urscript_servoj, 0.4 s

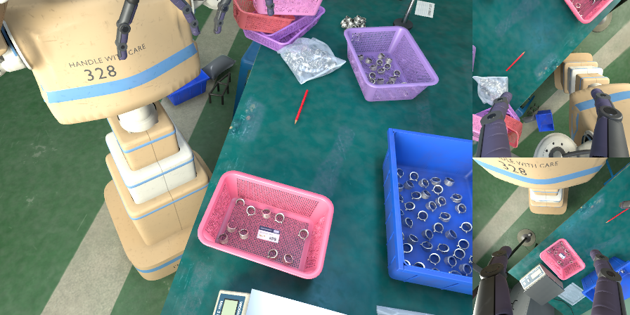R joints 151 -19 -125 46 57 109 -159, 279 50 458, 0 0 -100, 0 100 0, 126, tips 0 -74 146, 0 74 147. L joints 17 147 39 132 -59 73 -100, 192 289 382, 0 0 -100, 0 -100 0, 126, tips 0 75 146, 0 -74 147. Torso joints 428. Camera 830 -100 837, -52 29 -81, 50 87 0
servoj([2.6383, -0.3365, -2.1742, 0.8094, 0.9894, 1.8964, -2.7679]) # right
rq_move(0) # right
set_thumb([0.000, -0.074, 0.146]) # right
set_index([0.000, 0.074, 0.147]) # right
servoj([0.2921, 2.5734, 0.6732, 2.2951, -1.0236, 1.2698, -1.7519]) # left
rq_move(0) # left
set_thumb([0.000, 0.075, 0.146]) # left
set_index([0.000, -0.074, 0.147]) # left
set_torso([0.428])

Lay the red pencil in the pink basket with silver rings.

servoj([2.6368, -0.3366, -2.1760, 0.8066, 0.9797, 1.8962, -2.7784]) # right
servoj([0.2876, 2.5807, 0.6671, 2.2910, -1.0141, 1.2686, -1.7510]) # left
set_torso([0.435])
